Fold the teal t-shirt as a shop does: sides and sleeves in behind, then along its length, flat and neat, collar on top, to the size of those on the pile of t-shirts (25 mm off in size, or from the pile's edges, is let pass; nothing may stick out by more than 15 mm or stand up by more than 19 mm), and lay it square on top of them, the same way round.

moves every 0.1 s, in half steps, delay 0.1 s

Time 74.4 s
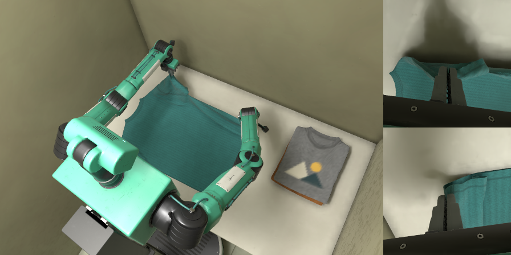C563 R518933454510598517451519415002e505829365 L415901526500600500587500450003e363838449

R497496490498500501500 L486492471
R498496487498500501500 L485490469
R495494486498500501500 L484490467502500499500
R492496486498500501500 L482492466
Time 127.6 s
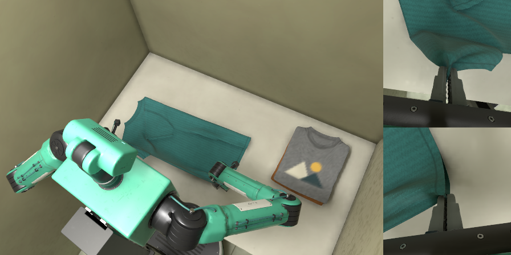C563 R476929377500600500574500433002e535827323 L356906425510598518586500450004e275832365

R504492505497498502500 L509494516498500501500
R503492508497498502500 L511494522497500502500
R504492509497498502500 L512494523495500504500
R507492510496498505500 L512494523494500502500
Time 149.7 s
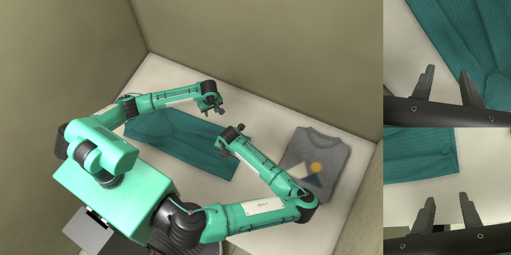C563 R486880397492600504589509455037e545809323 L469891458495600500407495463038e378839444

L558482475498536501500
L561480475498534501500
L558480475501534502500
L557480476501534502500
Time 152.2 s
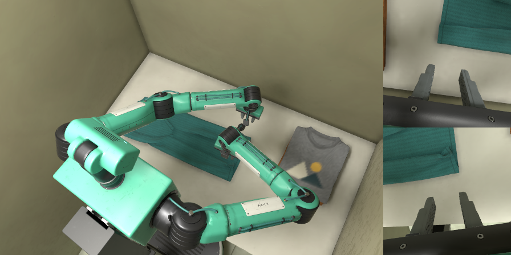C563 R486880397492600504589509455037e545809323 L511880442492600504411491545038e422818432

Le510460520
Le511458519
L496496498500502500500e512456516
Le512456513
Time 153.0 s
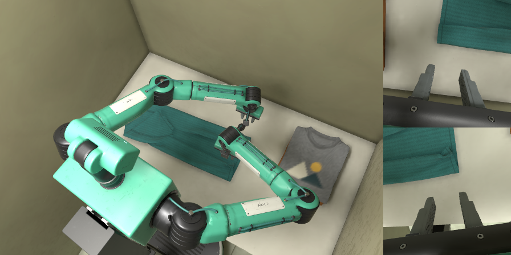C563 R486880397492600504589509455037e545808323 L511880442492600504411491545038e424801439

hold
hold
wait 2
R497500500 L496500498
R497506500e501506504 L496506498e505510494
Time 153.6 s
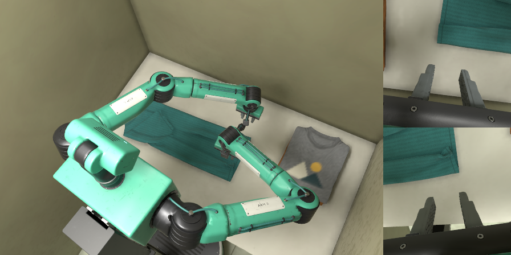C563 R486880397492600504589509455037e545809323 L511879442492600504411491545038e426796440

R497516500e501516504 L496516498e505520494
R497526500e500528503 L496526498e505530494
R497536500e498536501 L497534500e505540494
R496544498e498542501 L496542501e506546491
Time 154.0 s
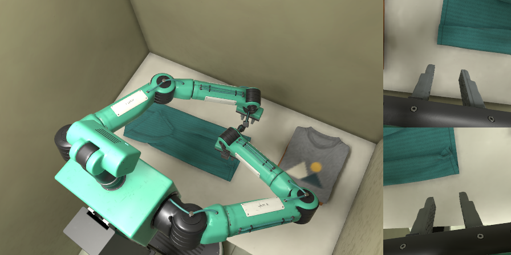C563 R486883397492600504589509455037e545812323 L511883442492600504411491545038e426800440

R496546498e497544502 L494546499e506548491
R497540500e500540503 L496540498e506544491
R497536500e500538503 L496536498e505542494
R497536500e500540503 L497534500e505542494
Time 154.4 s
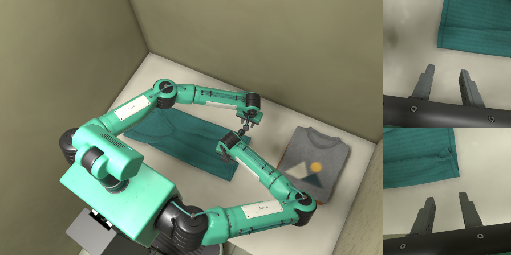C563 R486894397492600504589509455037e545821323 L511894442492600504411491545038e426809439

R497538500e500540503 L497536500e505542494
R497540500e500542503 L496538498e505544494
R497540500e498542501 L496540498e505544494
R497538500e498540501 L496538501e505544494
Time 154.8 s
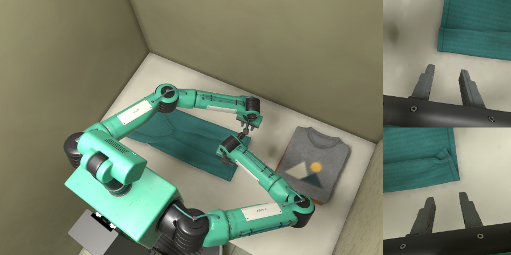C563 R486903397492600504589509455037e545830323 L511902442492600504411491545038e426818439

R497534500e500538503 L497534500e505540494
R497536500e500540503 L497536500e505542494
R496536498e500540503 L496536498e504544495
R497538500e500540503 L496536498e504544495
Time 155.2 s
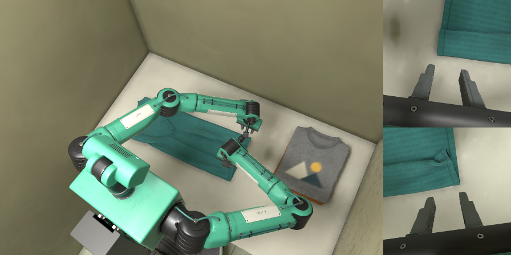C563 R486911397492600504589509455037e545839323 L511911442492600504411491545038e426827439

R497538500e500540503 L497536500e505542494
R497538500e500540503 L497536500e505542494
R499538498e498542501 L497538500e505544494
R499538498e498542501 L494540499e505544494
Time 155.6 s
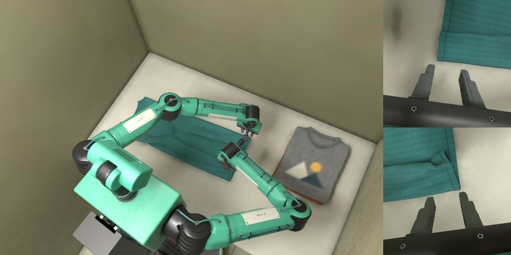C563 R486920397492600504589509455037e545848323 L511920442492600504411491545038e426836439

R497534500e500538503 L496536498e504540495
R497536500e500538503 L497534500e504542495
R497538500e500540503 L497536500e505544494
R497534500e500540503 L496534501e504542495
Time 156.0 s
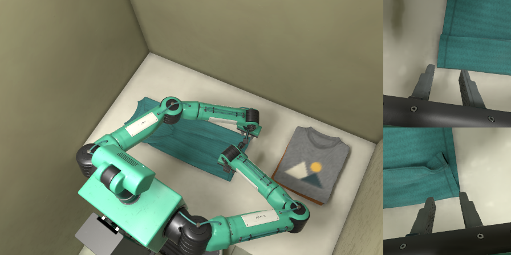C563 R486929397492600504589509455037e545857323 L511929442492600504411491545038e426844439

R497524500e502534503 L497524500e503534498
R497514500e502520503 L497512500e503522498
Re500508503
hold
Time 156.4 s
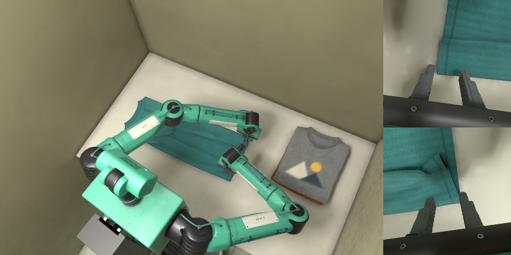C563 R486935397492600504589509455037e545863323 L511935442492600504411491545038e426851440

hold
hold
L497502500
R499506498 L496506498
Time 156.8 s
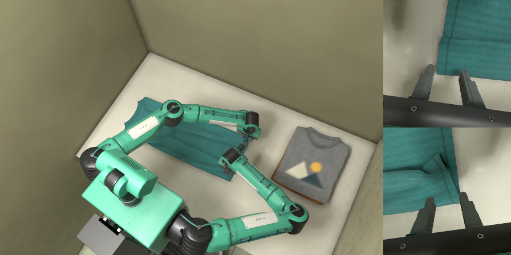C563 R486935397492600504589509455037e545864323 L511935442492600504411491545038e426851440

R499514498 L493512498
R499518498 L493518498
R498520497 L494522499
R498524497 L494522499
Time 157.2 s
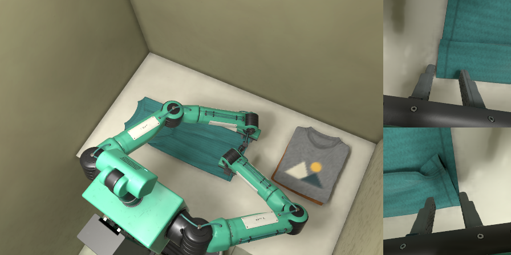C563 R486938397492600504589509455037e545865322 L510938442492600504411491545038e426853439

R499526498 L493522498
R499524498 L493524498
R499522498 L493522498
R499518498 L496518498
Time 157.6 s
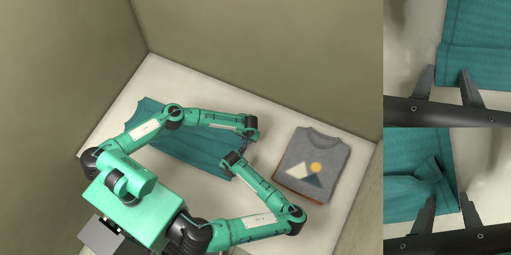C563 R486943396492600504589509455037e544867322 L509943441492600504411491545038e426856438

R499514498 L496514498
R499508498 L494508499
hold
hold
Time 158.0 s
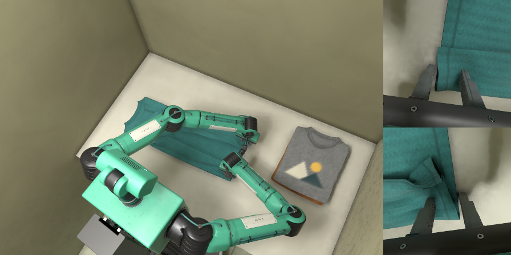C563 R486947396492600504589509455037e543869322 L509946441492600504411491545038e426858437

hold
R499504498 L497506500
R499508498 L496508501
L494508499
R499508498
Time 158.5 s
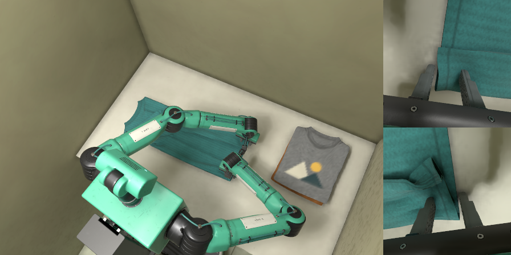C563 R486947396492600505589509455037e543869322 L509947441492600504411491545038e426858436

hold
hold
R496508501500500503493 L492508503500498503492
R493508500502500506500 L490508503501498504500
R491508501 L490508503
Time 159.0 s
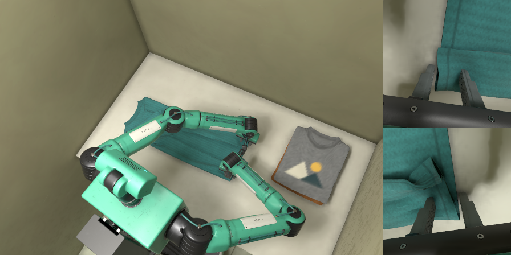C563 R486947396492600504589509455035e543869322 L509947441491599505411490545036e427859436

R493508500500500503497
hold
hold
hold
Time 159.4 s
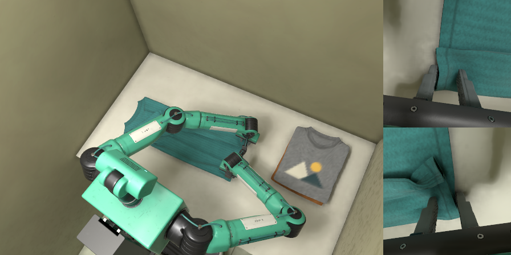C563 R486947396491599505589510455029e543869321 L508947442490599505411488545030e427859436

hold
R490508503502500506490 L491508501501500504490
R485508503504500509490 L488508504502500506490
R491508501 L490508503501500504490
hold
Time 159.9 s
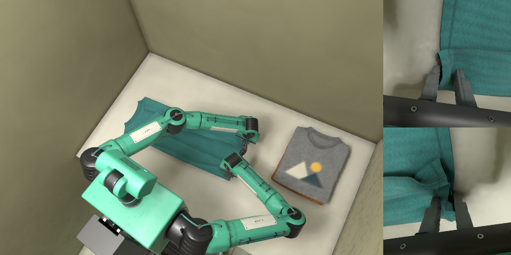C563 R486947397488599506588513455021e543869320 L508947442487599506412486544022e428859435

L494508502500500500500
hold
hold
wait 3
R488508504503498508490 L490508503501500504490
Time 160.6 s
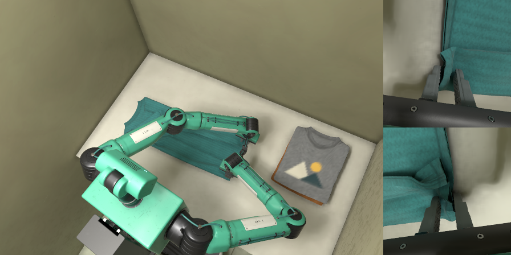C563 R486947397488599506588514455020e543870320 L507947442487599507412485544021e428859434

R484506505505498511490 L488506504503500508490
hold
R493506500500500503503 L494506502501500502500
hold
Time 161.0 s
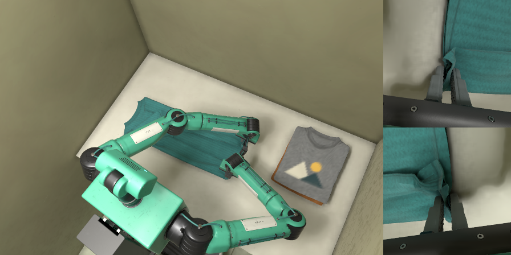C563 R484947397484598509588518456011e543870319 L507947442483598508412481544012e429859433

R497508500501500502500
L494506502
L494506502500500500503
hold
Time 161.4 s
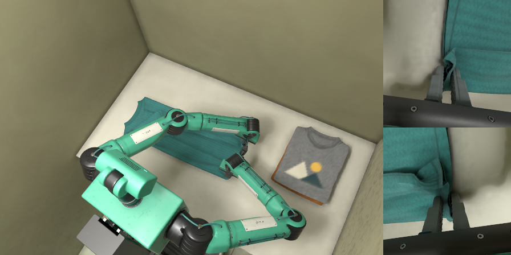C563 R484947398483598509588519456014e543870319 L506947442483598509412481544012e429858433

R498500501500500500500 L498498501
hold
L497500500
hold
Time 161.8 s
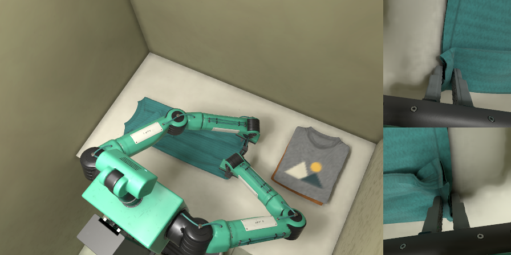C563 R484947398483598509588519456014e543870319 L507946443483598508412481544015e429858433

hold
L497500500500500500497
R497500500500500500493 L496500501500500500490
R496498501502500503493 L494500502501500502494
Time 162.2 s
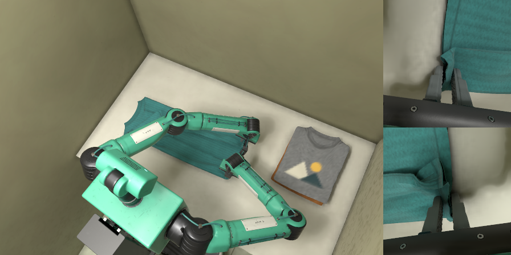C563 R484947398483598509588519456014e543870319 L507946442482598509412481544013e429858433

R492498503504500505500 L492498503504500505500
R494498502502500503500 L493498500
hold
hold
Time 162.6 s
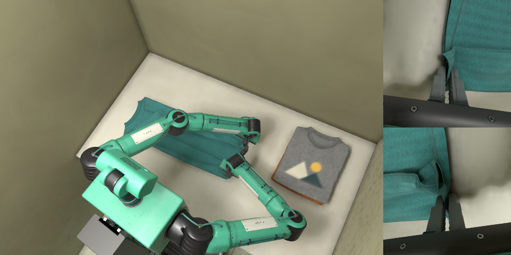C563 R483946398481598511587522456006e544870318 L506946443480598510413478544006e430858432

hold
hold
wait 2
R497500500
R496502501
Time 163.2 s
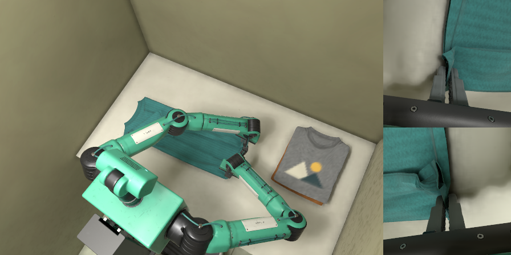C563 R483946398480597511587522456006e544870318 L506946443480598510413478544006e430858432

hold
hold
hold
R500490497498500497500 L499490498498500497500
R504482495495500494500 L503482498497500492500
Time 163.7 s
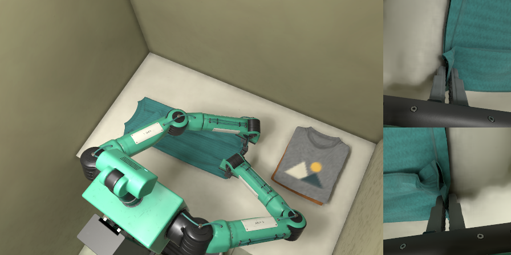C563 R483946398480597511587522456006e543870318 L506946443480598510413478544006e430858432

R506478495495500494500 L505478496496500491500
R508478494495500494500 L505478494496500491500
R510480493495500494500 L510478493495500489500
R511480492497500492500 L511478492495500489500
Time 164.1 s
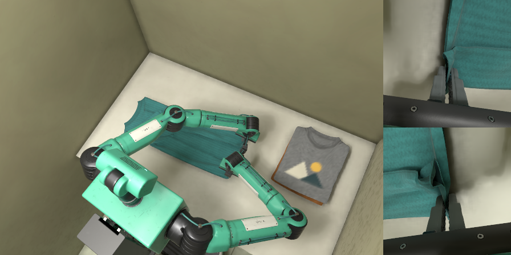C563 R485942397485599507588517456006e544868319 L507942442486599507412484544006e427856436

R512480493496500491500 L511480495495500489500
R514482492494500492500 L513480491495500489500
R513484491495500494500 L513482491495500489500
R516484491497500492500 L516484491495500489490
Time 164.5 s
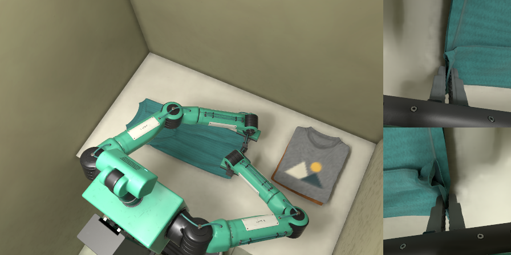C563 R488939396490599504589510455006e545865319 L511938440494600503411493545006e425855440

R517484490497500492500 L517484490495500489500
R516486488497500492500 L516486488495500489500
R510490493 L508490494
L500496497
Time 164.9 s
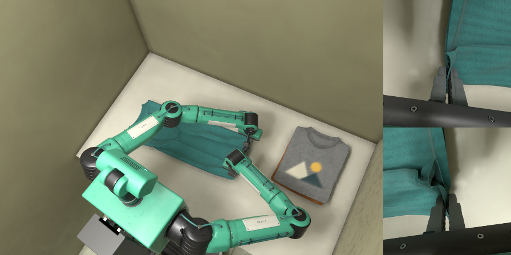C563 R492935394496600502589505455006e547863318 L515935438502600499411502545005e424854441

R497498500499500498500
R497498500
hold
hold
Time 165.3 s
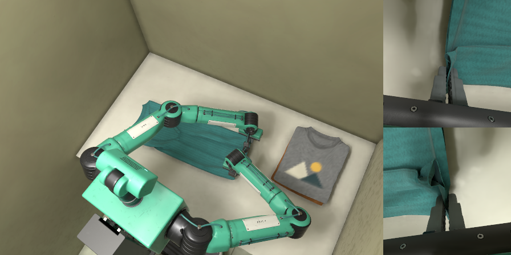C563 R493935394497600501589503455006e547863319 L515935438502600498411503545005e424854441

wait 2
R505494496 L505492496499500496500
R511488492499500498500 L511486492498500494500
R516482488498500497500 L515482489496500495500e511490492
R519480489498500497500 L519480489498500494500
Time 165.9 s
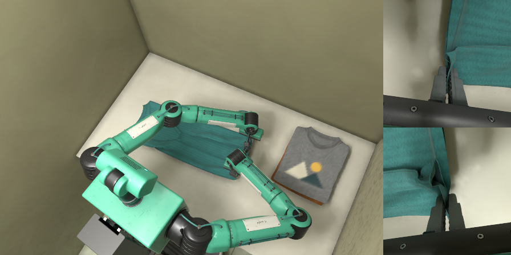C563 R494934393497600501589503455006e547862317 L517934437504600498411505545005e424854441

R521478487498500497500 L522476489497500492500
R522476486499500496500e509476489 L522474486496500491500
R525474487498500494500 L524474485496500491500
R527474486496500495500 L525474484496500491500
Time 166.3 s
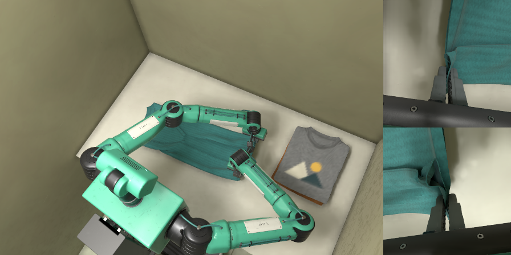C563 R499929390500600500589500455006e549858314 L522929435509599495411510545005e426852439

R524474485496500495500 L525474484496500491500
R524474485 L527474486496500491500
R525474484499500496500 L525474487496500491500
R525476487498500494500 L522474486496500491500
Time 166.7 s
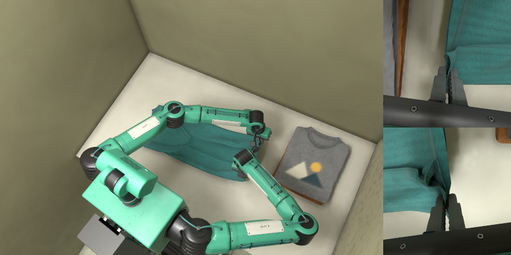C563 R506924387503600498589496455006e551853310 L528924432515598492412517544005e428850437

R522478489496500495500 L521476487497500492500
R519480489498500497500 L519480489497500492500
R516482488498500497500 L516482491497500492500
R513484491 L511484492498500494500
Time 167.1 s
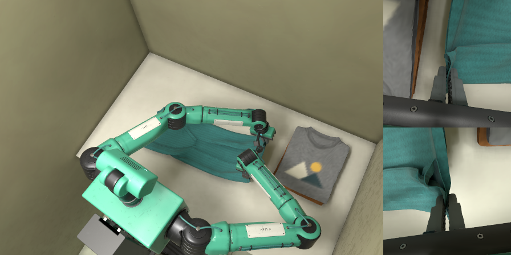C563 R511920384506600496589493455006e552850306 L534919429521597489413523544005e430849435

L505488494
R499496498
L497498500
hold
